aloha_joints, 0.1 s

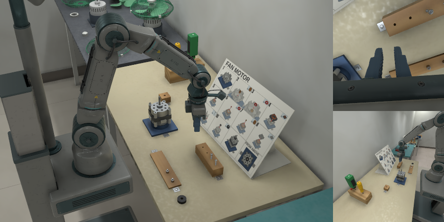R joints 16 12 6 120 -1 48 11, 454 -72 130, 0 0 -100, -34 -94 0, 18. Torso joints 403. Base. Camera -139 -1171 1112, 32 74 -59, 92 -40 -1
[0.271, 0.205, 0.101, 2.094, -0.026, 0.846, 0.188, 0.16, 0.403, 0.000, 0.000, 0.000]

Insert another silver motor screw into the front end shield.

[0.348, 0.272, 0.061, 2.042, -0.026, 0.828, 0.071, 0.16, 0.403, 0.000, 0.000, 0.000]
